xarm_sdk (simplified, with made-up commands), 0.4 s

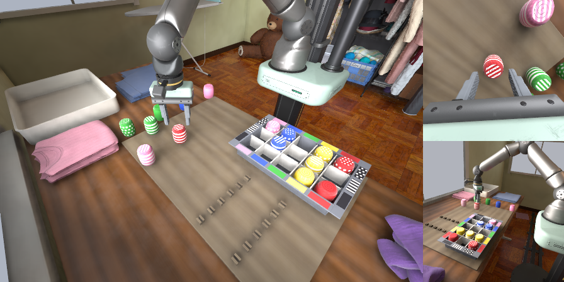R 618 -33 94, 0 0 -100, 70 -71 0, 55. Camera 862 387 450, -49 -53 -69, -73 69 -1
arm.set_servo_cartesian([617.8, -32.9, 93.8, -179.9, -0.1, 44.8])
arm.set_gripper_position(425)

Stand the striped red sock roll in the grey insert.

arm.set_servo_cartesian([617.6, -32.1, 66.3, -180.0, 0.0, 44.8])
